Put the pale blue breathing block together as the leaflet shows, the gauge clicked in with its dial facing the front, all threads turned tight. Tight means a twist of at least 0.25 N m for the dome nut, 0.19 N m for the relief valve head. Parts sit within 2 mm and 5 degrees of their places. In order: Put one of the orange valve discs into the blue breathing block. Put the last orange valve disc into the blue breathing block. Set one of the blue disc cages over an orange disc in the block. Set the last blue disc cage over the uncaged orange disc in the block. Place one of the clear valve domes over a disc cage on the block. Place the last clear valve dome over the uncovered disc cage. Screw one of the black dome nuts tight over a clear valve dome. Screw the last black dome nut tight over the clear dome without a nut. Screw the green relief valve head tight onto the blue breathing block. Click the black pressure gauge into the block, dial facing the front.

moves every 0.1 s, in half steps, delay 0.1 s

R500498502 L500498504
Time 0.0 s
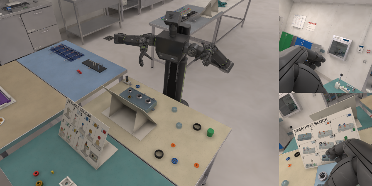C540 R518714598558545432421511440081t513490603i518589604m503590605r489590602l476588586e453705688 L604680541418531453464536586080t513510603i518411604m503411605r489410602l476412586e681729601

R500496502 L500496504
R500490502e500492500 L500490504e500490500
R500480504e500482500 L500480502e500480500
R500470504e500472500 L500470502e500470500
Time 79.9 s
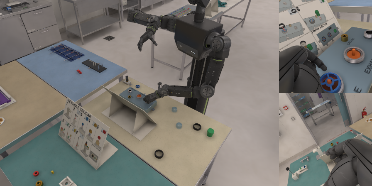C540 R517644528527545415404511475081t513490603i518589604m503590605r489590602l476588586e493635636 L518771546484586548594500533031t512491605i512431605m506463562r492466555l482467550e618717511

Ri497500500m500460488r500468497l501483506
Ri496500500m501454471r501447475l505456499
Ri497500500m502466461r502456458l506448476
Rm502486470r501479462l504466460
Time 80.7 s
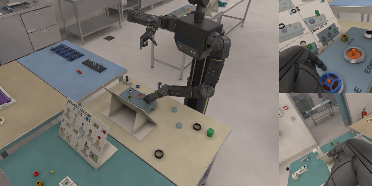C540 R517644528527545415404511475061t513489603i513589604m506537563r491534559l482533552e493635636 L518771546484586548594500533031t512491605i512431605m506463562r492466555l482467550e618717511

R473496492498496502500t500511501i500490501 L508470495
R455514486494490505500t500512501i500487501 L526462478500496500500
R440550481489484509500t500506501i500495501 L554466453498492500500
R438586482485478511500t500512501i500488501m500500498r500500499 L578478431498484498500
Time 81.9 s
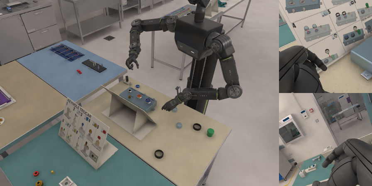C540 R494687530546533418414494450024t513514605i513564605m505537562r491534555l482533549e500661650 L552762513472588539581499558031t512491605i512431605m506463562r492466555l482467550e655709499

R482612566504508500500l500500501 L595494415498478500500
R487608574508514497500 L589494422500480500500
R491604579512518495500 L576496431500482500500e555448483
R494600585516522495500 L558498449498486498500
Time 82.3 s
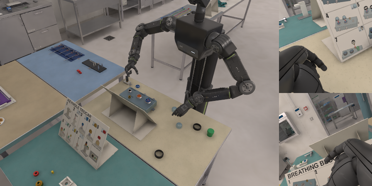C540 R490707542542535416411496454037t513506605i512573606m505537562r492534555l482533550e509673658 L568761498468588535573500568031t512491605i512431605m506463562r492466555l482467550e669699496

R498594591520526496500 L537498466
R501590594522530496500 L521498484
R505586598526532496500 L509498493500498500500
R509582600528532497500e554498545
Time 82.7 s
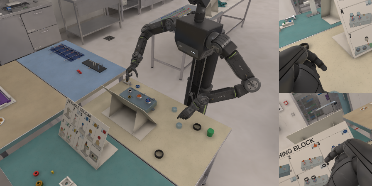C540 R489724559530544415405503468037t513506605i512573606m505537562r492534555l482533550e520679668 L574760492467588533570500571031t512491605i512431605m506463562r492466555l482467550e675693494

R511578601530532497500 L502500500
R515574599530534499500
R515572599532534499500
R517568599534534499500
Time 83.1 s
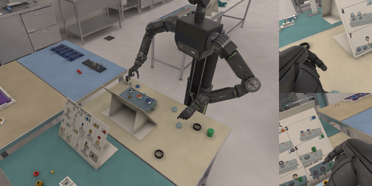C540 R490739577514559421401508489037t513506605i512573606m505537562r492534555l482533550e530678675 L574760492467588533570499572031t512491605i512431605m506463562r492466555l482467550e675693494

R519568599534532499500e530488521
R521568598534532501500e530494517
R523570598534530503500
R525572598534530503500
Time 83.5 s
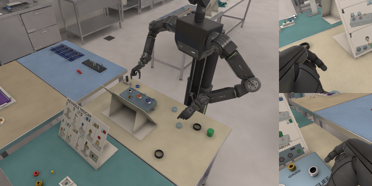C540 R493752595499574433401508510037t513506605i512573606m505537562r492534555l482533550e537676680 L574760492467588533570500572031t512491605i512431605m506463562r492466555l482467550e675693494

R527574598534530503500
R527576594534528501500e540526500
R526578584530526501500e538532495
R519574558524520502500
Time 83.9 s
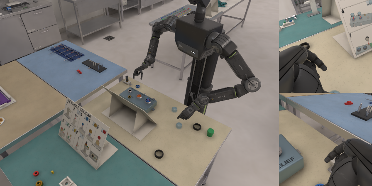C540 R497766614488586451404503528037t513506605i512573606m505537562r492534555l482533550e545679682 L574760492467588533570500572031t512491605i512431605m506463562r492466555l482467550e675693494

R508562521
R500542496
hold
hold
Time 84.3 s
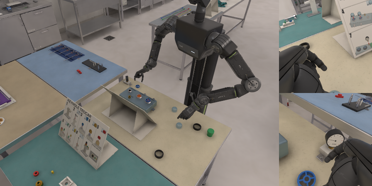C540 R498776618484590459406500535037t513506605i512573606m505537562r492534555l482533550e550686679 L574760492467588533570500572031t512491605i512431605m506463562r492466555l482467550e675693494

hold
R502500500
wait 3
L500500500
hold
hold
R499514492 L500500500
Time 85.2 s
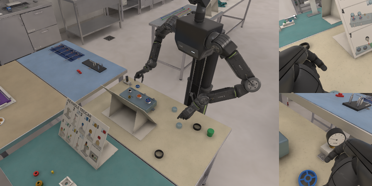C540 R498776618484590459406500535037t513506605i512573606m505537562r492534555l482533550e550687678 L574761492467588533570500572031t512491605i512431605m506463562r492466555l482467550e675693494

R497528484
R494538478
R492540479
R494536480
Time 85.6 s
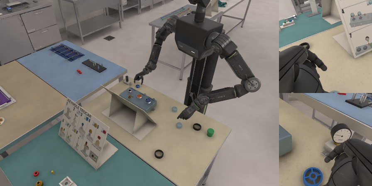C540 R497781615484590459406500535037t513506605i512573606m505537562r492534555l482533550e551692675 L574761492467588533570500572031t512491605i512431605m506463562r492466555l482467550e674693494

R497530484
R497518492
hold
hold
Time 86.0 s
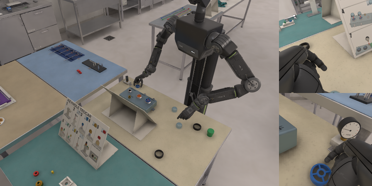C540 R496786613484590459406500535037t513506605i512573606m505537562r492534555l482533550e553697671 L574761492467588533570500572031t512491605i512431605m506463562r492466555l482467550e674693494

hold
Rt499505500i500497500
hold
Ri500497500
Rt499504500i500496500
Ri500496500
Rt499504500i500496500
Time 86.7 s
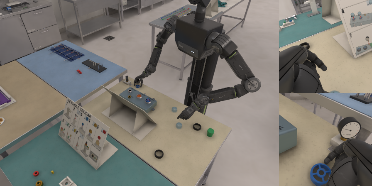C540 R496786613485590459406500535032t513509605i512569606m505537562r492534555l482533550e553697671 L574761492467588533570500572031t512491605i512431605m506463562r492466555l482467550e674693494

Ri500495500
Rt499504500i500495500
Rt499504500i500494500
Rt499504500i500494500
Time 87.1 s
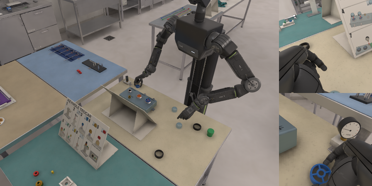C540 R496786613485590459406500535026t513512605i513564606m505537562r492534555l482533550e553697671 L574761492467588533570500572031t512491605i512431605m506463562r492466555l482467550e674693494

Rt499505500i500493500
Rt499502499i500496499
Rt500505499i501494498m500500499r500500499l500500499
R502502500m500500497r500500498l500500498
Rt500506499i501494499r500500497
